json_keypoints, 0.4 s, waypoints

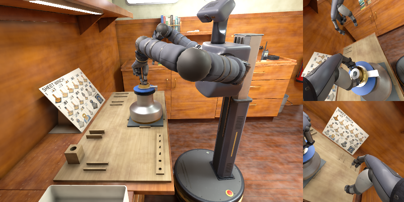R 433 -166 295, 0 0 -100, 99 -11 0, 69, tips 15 5 124, 24 89 126, 6 89 125, -10 40 66, -21 39 59. L 458 50 245, 0 0 -100, -25 97 0, 30, tips 15 -22 125, 24 -67 126, 7 -67 126, -10 -43 56, -22 -42 51. Base. Camera 454 867 510, -4 -90 -43, -100 6 -4
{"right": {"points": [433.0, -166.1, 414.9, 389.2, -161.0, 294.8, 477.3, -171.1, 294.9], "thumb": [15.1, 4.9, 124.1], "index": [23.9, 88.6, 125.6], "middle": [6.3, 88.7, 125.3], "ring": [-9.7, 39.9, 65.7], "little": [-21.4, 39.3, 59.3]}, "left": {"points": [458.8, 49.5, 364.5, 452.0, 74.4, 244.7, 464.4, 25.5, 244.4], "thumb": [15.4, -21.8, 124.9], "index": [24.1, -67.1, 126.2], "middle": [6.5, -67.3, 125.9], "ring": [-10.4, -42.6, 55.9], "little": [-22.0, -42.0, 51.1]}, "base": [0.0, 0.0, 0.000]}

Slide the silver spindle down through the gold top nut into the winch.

{"right": {"points": [432.7, -166.0, 415.1, 389.0, -160.9, 295.0, 476.8, -171.0, 295.2], "thumb": [15.3, 4.9, 124.1], "index": [24.0, 89.1, 125.6], "middle": [6.2, 88.5, 125.3], "ring": [-9.8, 40.0, 65.1], "little": [-21.0, 39.0, 59.2]}, "left": {"points": [459.2, 71.6, 391.6, 451.0, 103.1, 271.3, 467.4, 38.2, 271.9], "thumb": [15.3, -13.0, 124.2], "index": [24.2, -78.6, 125.4], "middle": [6.9, -78.3, 125.2], "ring": [-9.9, -40.6, 58.4], "little": [-21.5, -40.5, 54.2]}}
